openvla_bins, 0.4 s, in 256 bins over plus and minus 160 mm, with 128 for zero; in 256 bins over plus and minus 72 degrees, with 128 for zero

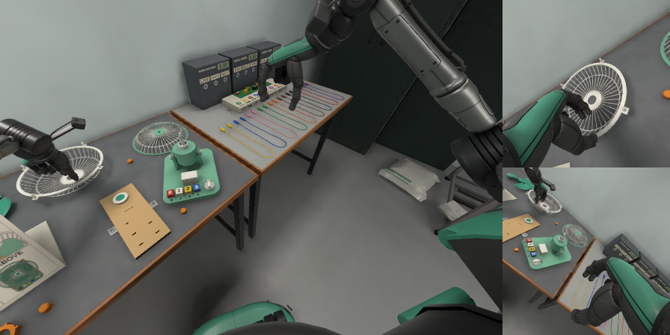R 66 -165 439, -3 69 73, -80 -46 40, 62, tips 15 8 125, 24 85 126, 7 86 126, -10 40 66, -21 39 59. L -576 19 575, -2 70 72, 85 39 -35, 35, tips 15 -22 124, 23 -72 125, 6 -72 125, -10 -40 66, -22 -39 59. Base. Camera 530, 3 -69 -72

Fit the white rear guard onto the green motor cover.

128 128 128 128 128 128 165 128 128 128 128 128 128 128 128 128 128 128 128 128 128 128 134 130 129 128 127 127 91 128 128 128 128 128 128 128 128 128 128 128 128 128 128 128 128 128 128
